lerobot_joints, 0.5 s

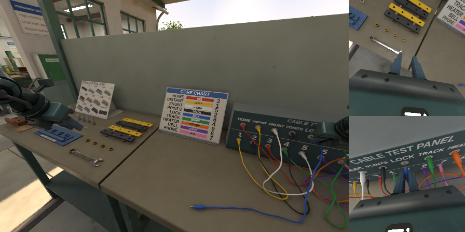R joints 120 73 -119 91 -107 57 40, 571 -497 174, 63 -19 -75, -28 -96 1, 11. L joints 115 87 -90 116 -95 80 29, 451 408 242, 59 -1 -81, -1 -100 1, 26. Torso joints 385. Base. Camera 121 11 464, 90 11 -43, 12 -99 0
{"right_j1.pos": 120.4, "right_j2.pos": 73.3, "right_j3.pos": -118.6, "right_j4.pos": 91.4, "right_j5.pos": -106.9, "right_j6.pos": 57.0, "right_j7.pos": 39.8, "right_grip.pos": 10, "left_j1.pos": 115.4, "left_j2.pos": 87.1, "left_j3.pos": -90.2, "left_j4.pos": 115.9, "left_j5.pos": -94.6, "left_j6.pos": 80.3, "left_j7.pos": 28.9, "left_grip.pos": 23, "t1.pos": 384.5, "forward.pos": 0.0, "left.pos": 0.0, "turn_left.pos": 0.0}

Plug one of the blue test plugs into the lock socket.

{"right_j1.pos": 119.4, "right_j2.pos": 71.6, "right_j3.pos": -118.4, "right_j4.pos": 88.7, "right_j5.pos": -105.8, "right_j6.pos": 56.1, "right_j7.pos": 38.8, "right_grip.pos": 0, "left_j1.pos": 115.4, "left_j2.pos": 87.0, "left_j3.pos": -90.3, "left_j4.pos": 115.8, "left_j5.pos": -94.6, "left_j6.pos": 80.3, "left_j7.pos": 28.9, "left_grip.pos": 23, "t1.pos": 384.6, "forward.pos": 0.1, "left.pos": 0.0, "turn_left.pos": 0.0}
